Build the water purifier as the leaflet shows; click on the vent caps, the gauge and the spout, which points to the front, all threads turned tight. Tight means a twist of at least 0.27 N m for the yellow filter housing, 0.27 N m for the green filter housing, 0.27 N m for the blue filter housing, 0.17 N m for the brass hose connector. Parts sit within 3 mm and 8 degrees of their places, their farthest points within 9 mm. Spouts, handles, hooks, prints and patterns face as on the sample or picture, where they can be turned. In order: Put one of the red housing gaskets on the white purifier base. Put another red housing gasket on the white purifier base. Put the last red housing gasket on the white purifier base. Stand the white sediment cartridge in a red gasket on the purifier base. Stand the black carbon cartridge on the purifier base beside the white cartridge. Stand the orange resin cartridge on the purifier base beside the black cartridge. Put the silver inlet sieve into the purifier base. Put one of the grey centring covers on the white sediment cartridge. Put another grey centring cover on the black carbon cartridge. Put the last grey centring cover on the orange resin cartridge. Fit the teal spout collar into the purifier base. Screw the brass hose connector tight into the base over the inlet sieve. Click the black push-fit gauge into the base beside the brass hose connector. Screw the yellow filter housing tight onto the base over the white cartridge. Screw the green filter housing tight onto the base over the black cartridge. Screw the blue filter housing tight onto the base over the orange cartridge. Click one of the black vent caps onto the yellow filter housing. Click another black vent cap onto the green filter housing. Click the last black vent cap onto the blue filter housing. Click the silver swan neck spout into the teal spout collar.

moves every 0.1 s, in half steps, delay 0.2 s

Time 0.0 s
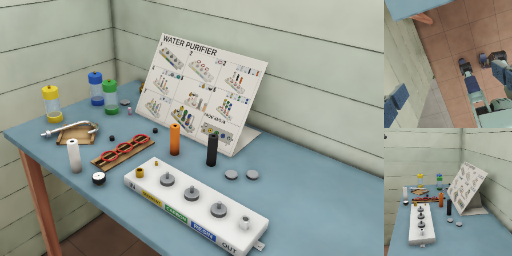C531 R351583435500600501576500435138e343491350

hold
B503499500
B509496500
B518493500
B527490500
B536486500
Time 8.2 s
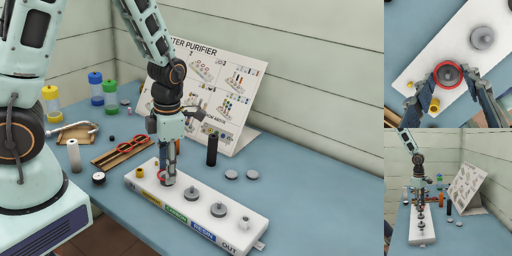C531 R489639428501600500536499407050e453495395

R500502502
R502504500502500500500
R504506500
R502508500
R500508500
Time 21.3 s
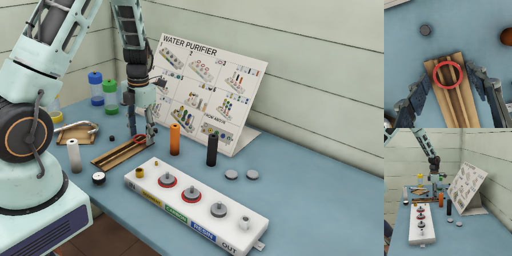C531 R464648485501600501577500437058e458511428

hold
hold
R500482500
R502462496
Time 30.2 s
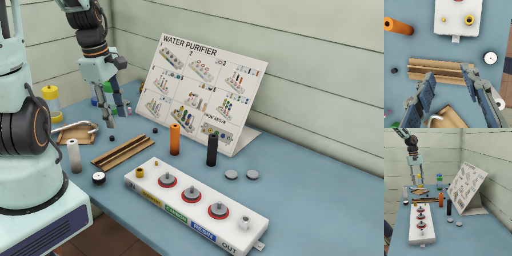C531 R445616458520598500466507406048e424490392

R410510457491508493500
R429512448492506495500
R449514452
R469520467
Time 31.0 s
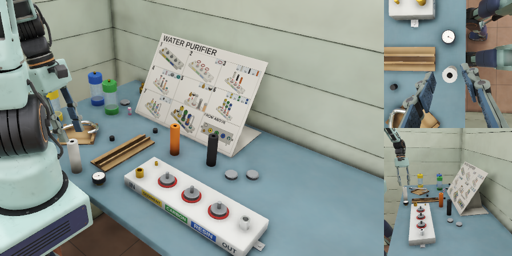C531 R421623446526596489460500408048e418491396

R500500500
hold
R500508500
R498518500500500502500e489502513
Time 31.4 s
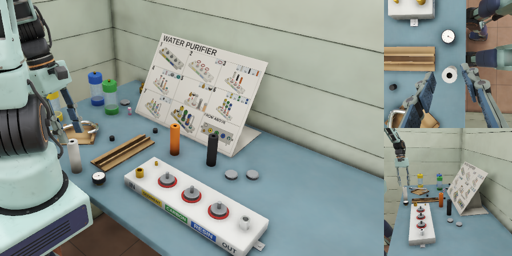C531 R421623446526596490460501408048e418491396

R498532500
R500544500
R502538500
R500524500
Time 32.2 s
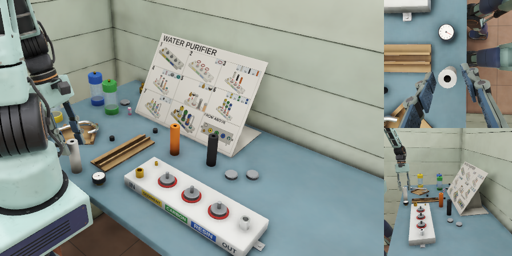C531 R421632446525596490460500408048e414493405

hold
hold
hold
hold
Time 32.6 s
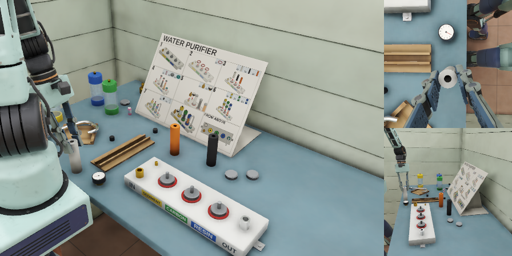C531 R421632446525596490460500408029e414493405

R500500500500500500493
R500500500500500500504
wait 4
R500482500
R504464502
R525454513
R548452525496500500500
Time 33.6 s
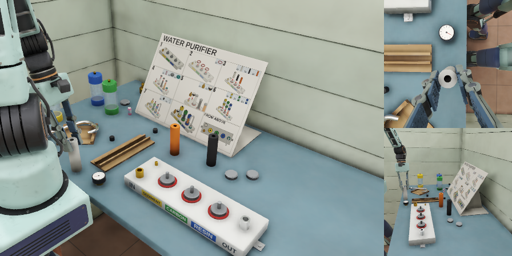C531 R421629447525596490460501408029e416492401

R574456526494502499500
R593460516492502499500
R601462496492500499500
R603462480494500499500
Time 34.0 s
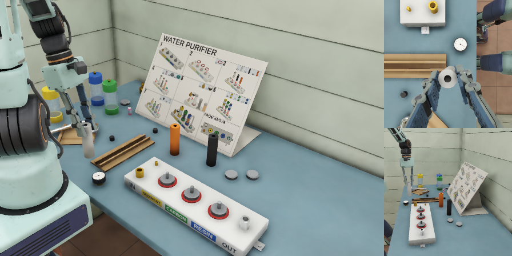C531 R433620451525596487460498409029e419491398

R600464468
R598464462498500498500
R595468458500500498500
R595472454504500496500
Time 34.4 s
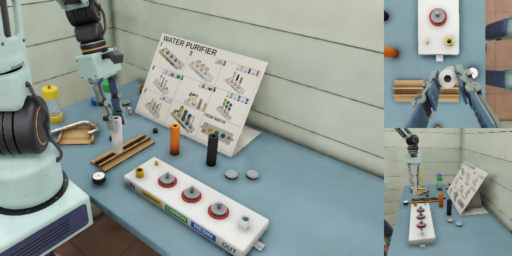C531 R456612446524596484460494409029e424490392

R596480450506500497500
R592488449506498497500
R583508456504498496500
R568528463504500496500
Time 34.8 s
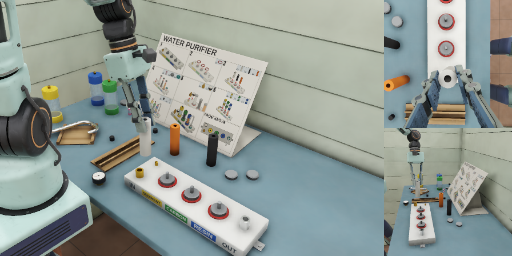C531 R479606434525596488460499408029e427489379

R540536480
R517534492
R502522500
hold
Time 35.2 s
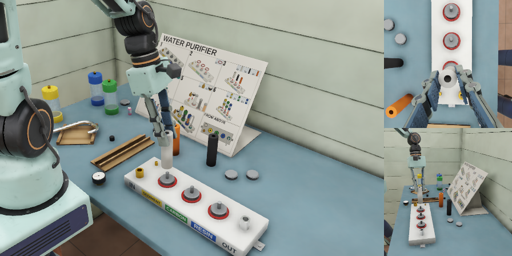C531 R489613428526596490460501408029e428489384

hold
R500500500
hold
R500506500
R500510500498500502500
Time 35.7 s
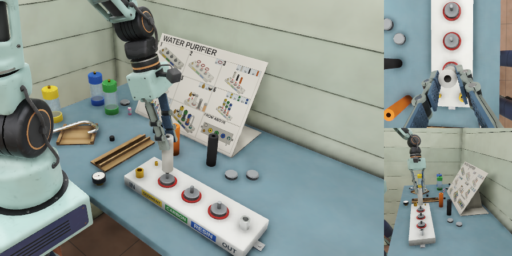C531 R489614428526596490460501408029e428489384

R500512500
R500512500
R500520498
R500526500
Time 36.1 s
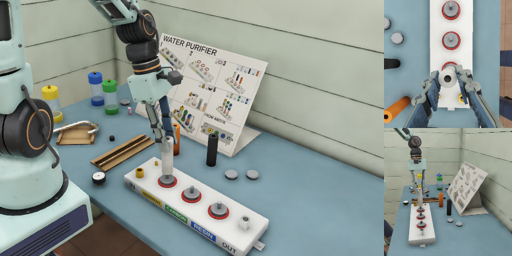C531 R489616428526596489460500408029e429489387

R500522502
R500514500
R500506498
hold
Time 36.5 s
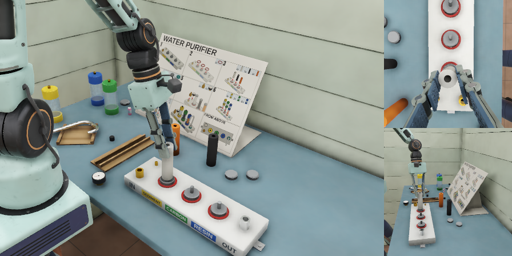C531 R489621428526596488460500408029e430490392

hold
hold
R500502500500500500513
hold
hold
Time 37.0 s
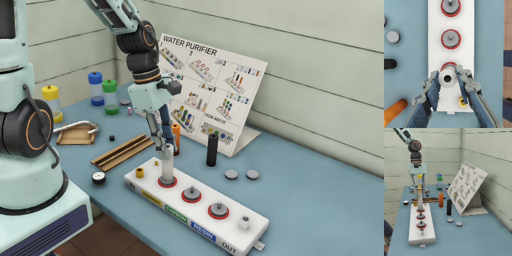C531 R489621428526596489460500408029e430490392

hold
R500496500
R500482500
R500466502
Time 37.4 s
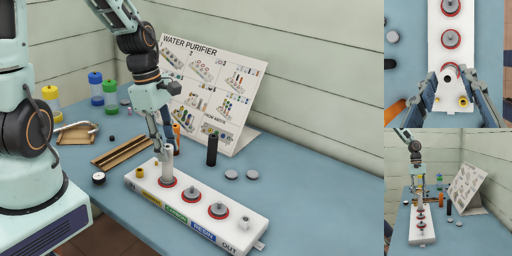C531 R489621428526596489460500408042e430490392

R502454504500498500500
R509446509500496502506
R527450527499490506500
R546458545499484510500
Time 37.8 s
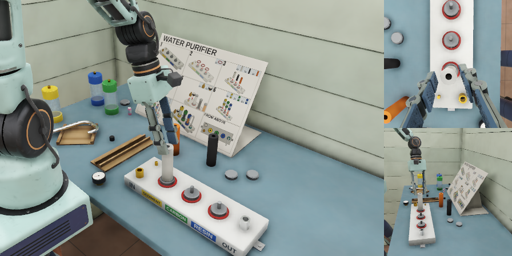C531 R489613429526596489461500408042e428489384

R558478560499476514500
R565492567500470518500e526518599
R569506569502468518500
R571516572504464519500
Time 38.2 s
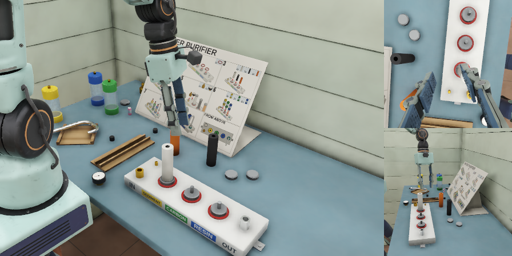C531 R500606439519598492475497403048e432491398

R566528565506466517500
R560540561507470515500
R547552549507476511500
R534558538505482507500
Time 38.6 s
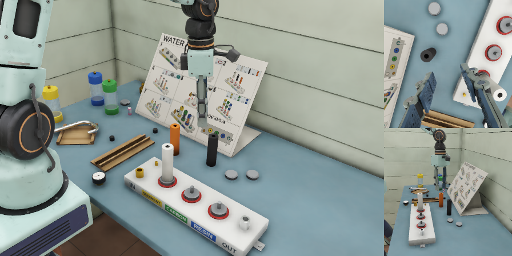C531 R513609452507600497497497400048e442498414

R518548518504490502500
R506534505502496500500
R500518500
hold
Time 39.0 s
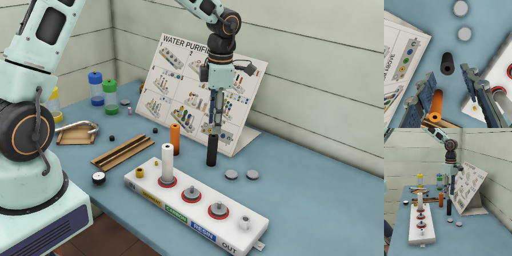C531 R521620460501600500511500401048e454506424

hold
hold
R500510500
R498522500
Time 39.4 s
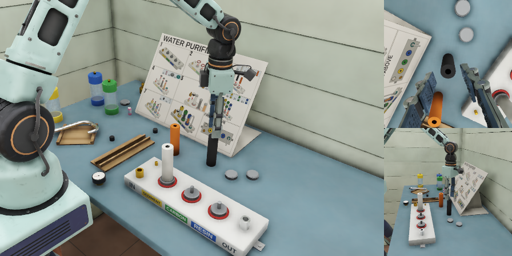C531 R521622460501600501512500401048e454507424

R500536500
R500544500
R500538500
R498522500
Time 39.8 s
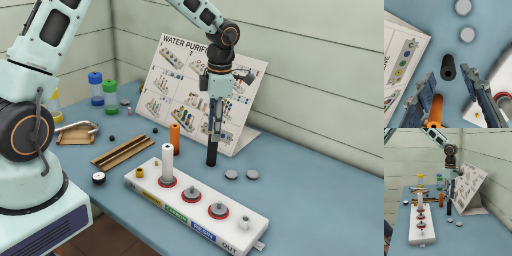C531 R521626460501600501511500401048e456508426

R500508500
R500502500
hold
R500500500500500500475
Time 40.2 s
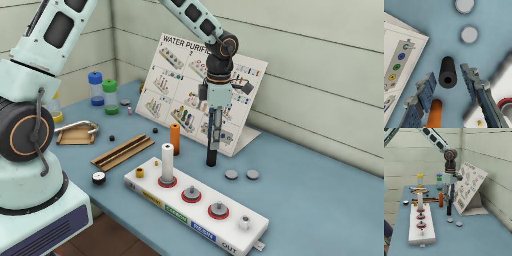C531 R521632460501600500512500401048e457511427

hold
hold
hold
hold
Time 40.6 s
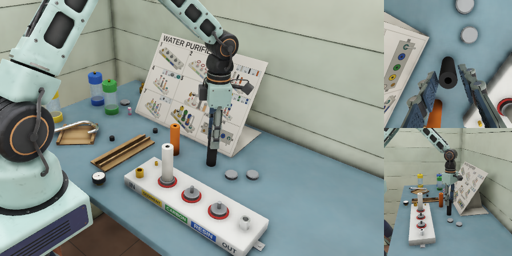C531 R521632460501600500512500401029e457511427

hold
R500500500500500500493
R500500500500500500504
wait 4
R500480500
R498458496
R492436477
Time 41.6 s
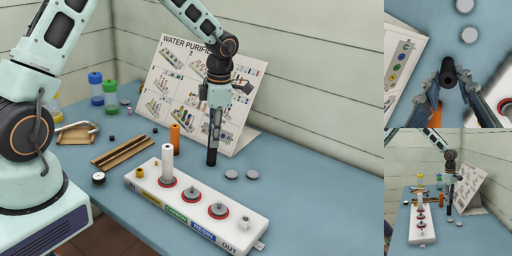C531 R521632460501600500512500401028e457511427

R484426456
R479430435
R474438417
R471450409
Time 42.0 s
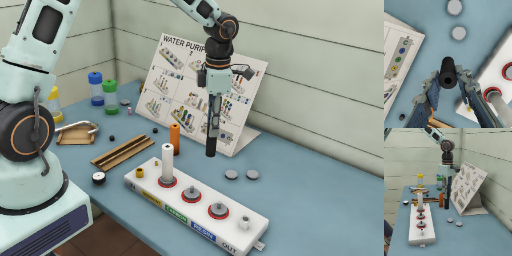C531 R518616452502600501512501401028e450501416

R470460402
R468470402
R468482402
R471504411
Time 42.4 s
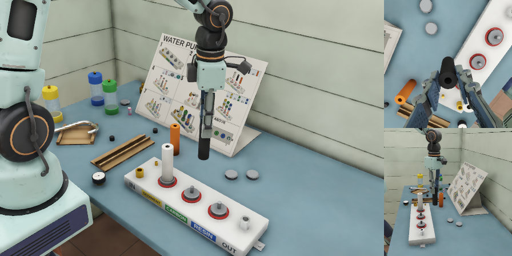C531 R511607431502600501511501401028e441493399

R478526425
R486536456
R496534483
R500522496
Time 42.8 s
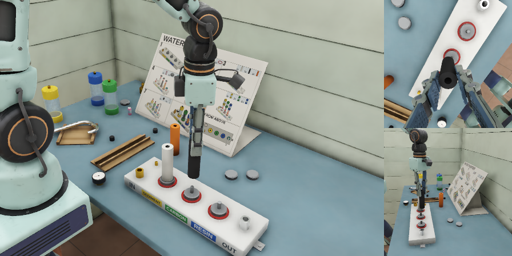C531 R506610416501600501511501401028e437491391

hold
hold
hold
R500504502
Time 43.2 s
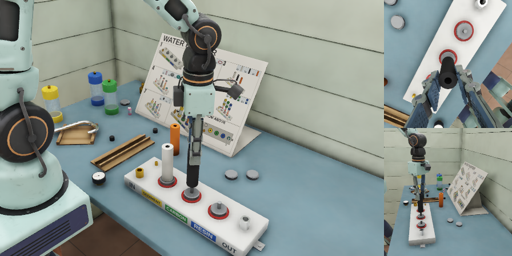C531 R506614415501600500511500401028e438491393

R500510500
R500512500
R500510500
R500518500
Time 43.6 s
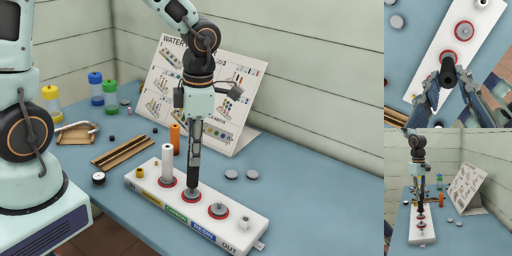C531 R506615415501600500511500401028e439491394

R500526500
R500524500
R500514500
hold
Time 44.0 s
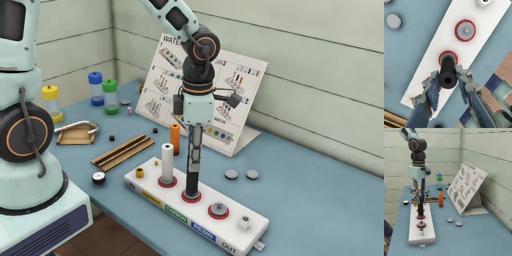C531 R506620415501600500511500401028e441492396

hold
hold
R500500500500500500513
hold
hold
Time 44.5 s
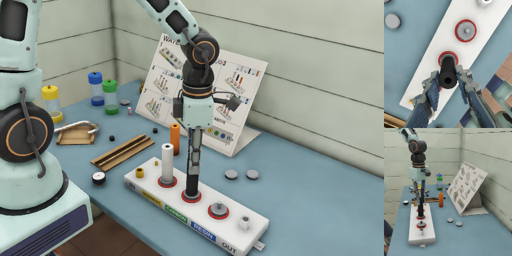C531 R506621415501600500511500401029e442493397

hold
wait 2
R500492500
R500474500
R498456502
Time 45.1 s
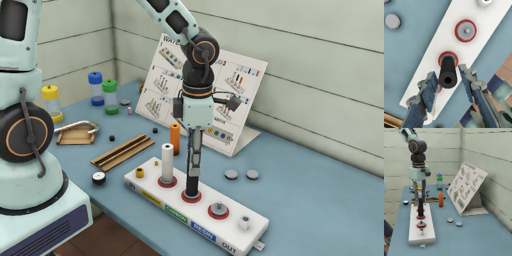C531 R506621415501600500511500401042e442493397

R497446508
R495444526500496500506
R488450555500494500500
R482466579500492500500
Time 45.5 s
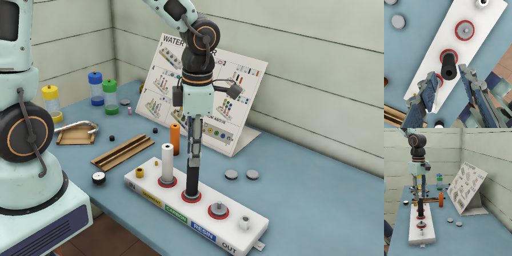C531 R506612415502600501511500401042e438491392

R478482592500488500500
R478494598500486500500
R476504598500486500500
R476510598502486500500
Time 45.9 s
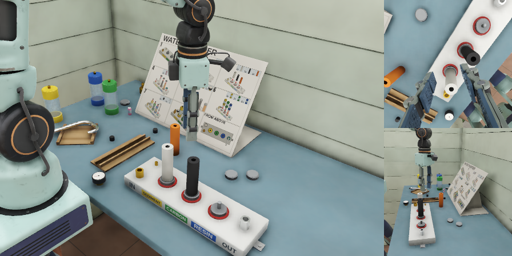C531 R502604434502600500519500402048e436491395

R476516596502486502500
R478526594502486500500e507520565
R478536592502488500500e507524567
R479546582502490500500
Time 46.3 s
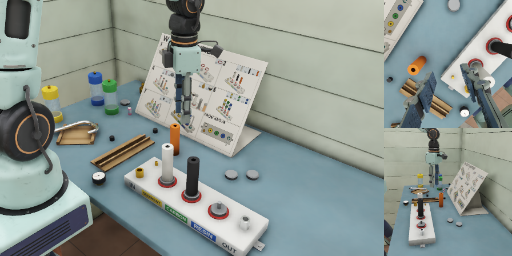C531 R497606453501600500529500404048e438493403

R486554561500492500500
R492554539
R496544518502498500500
R500526504
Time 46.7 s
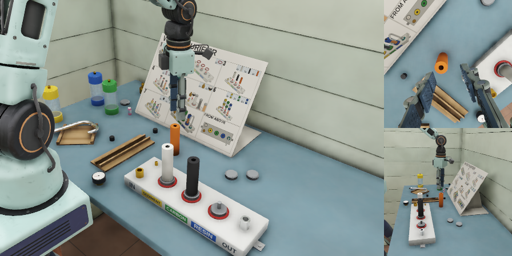C531 R493616470501600500536500407048e440499418

hold
hold
hold
R500500500
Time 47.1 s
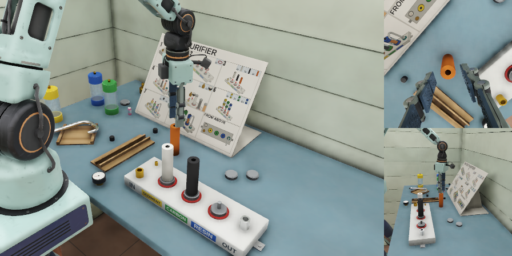C531 R493622473501600501537500407048e442501422

hold
R498506500
R496514500500500498500
R496524500
R498532498
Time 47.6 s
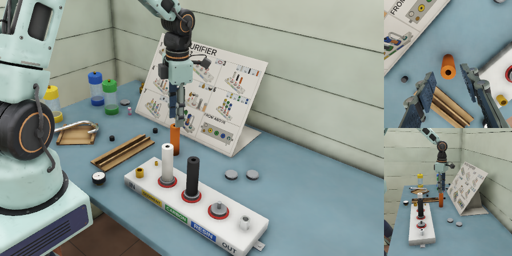C531 R493623473501600501537500407048e442502422

R500534498
R500530500
R500522500
R500514500
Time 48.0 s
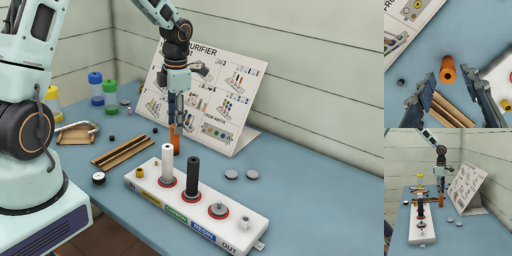C531 R492630473502600501537500407048e443504425

hold
hold
R500500500500500500475
hold
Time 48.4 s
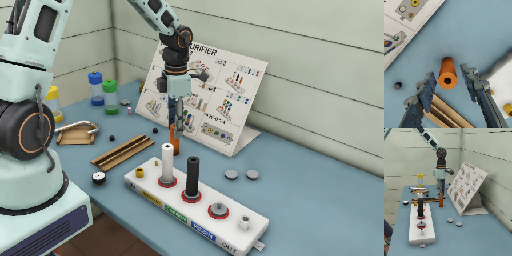C531 R492632472502600501537500407048e444504426

hold
hold
hold
hold
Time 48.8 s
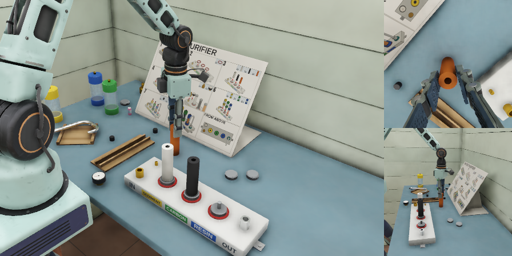C531 R492632472502600501537500407028e444505426

R500500502500500500494
hold
hold
hold
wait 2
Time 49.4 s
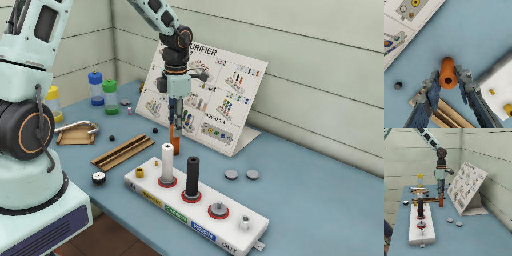C531 R492632473502600501537500407028e444505426

R500482498
R500462496
R510442481500498500500
R522434462500496500500
R534436441500496500500
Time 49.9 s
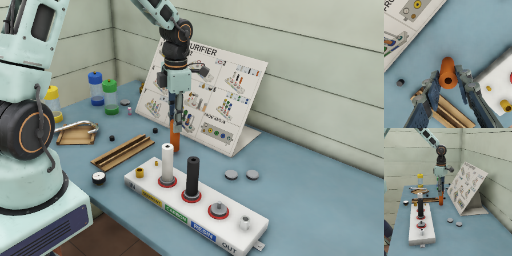C531 R492627472502600501537500407028e443503424

R540442426500496500500
R544450420500494498500
R547458418500494498500
R547464414498494498500
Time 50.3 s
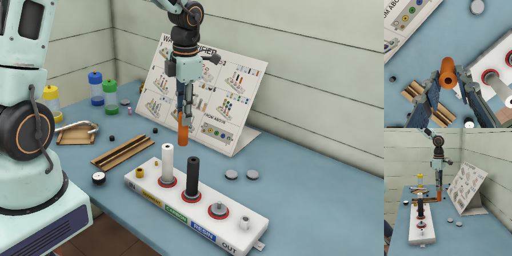C531 R501612456503600502541501409028e441496409

R545466414498492498500
R545470410498492500500
R544476408498492500500
R542484408498494500500
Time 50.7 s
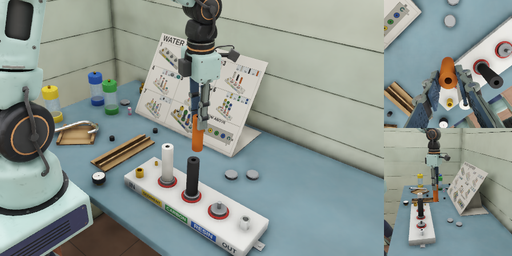C531 R511605437503600502546500411028e441493399

R538492407498494502500
R534504403498494502500
R530516407498494502500
R523532418498496500500
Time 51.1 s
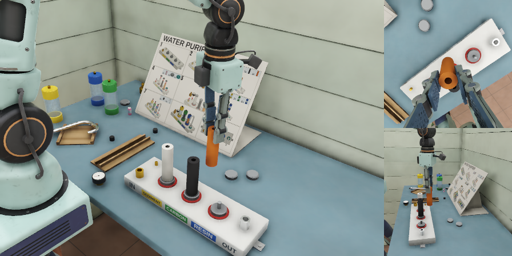C531 R518602419502600501550500413028e442492395

R514544439
R508544465498498500500
R503534486
R500520498
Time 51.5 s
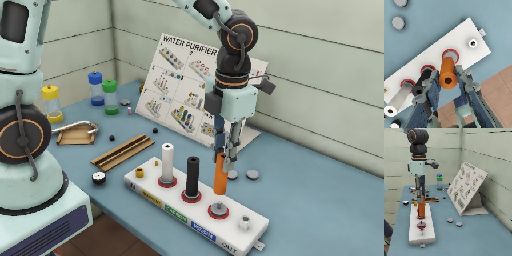C531 R523611402502600501552500415028e448494395

hold
hold
hold
R500504500
